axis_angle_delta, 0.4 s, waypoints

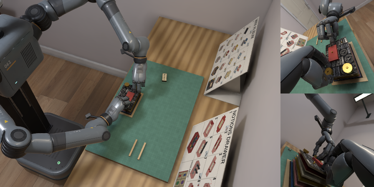R 571 111 90, 27 76 -59, 20 55 81, 0, tips 23 44 80, 23 37 118, 6 44 75, -13 41 66. L 586 217 95, 0 1 -100, -37 93 1, 17, tips 17 -31 123, 25 -65 125, 6 -63 124, -14 -43 56. Base. Camera 921 -566 1205, -22 54 -81, 93 38 0

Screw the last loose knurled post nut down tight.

right position: 0.0 0.6 -0.2; rotation: 0.91 -0.13 -0.38 0.1; gripper: 0.0; thumb: 0.0 0.0 0.0; index: 0.1 1.0 0.5; middle: 0.0 0.0 0.0; ring: 0.0 0.0 0.0
left position: 0.0 0.1 -0.2; rotation: 0.00 0.01 -1.00 49.0; gripper: 0.2; thumb: 0.1 -0.9 -0.2; index: 0.0 0.6 -0.1; middle: 0.0 0.4 -0.2; ring: 0.0 0.0 0.0
base: 0.0 0.0 0.0
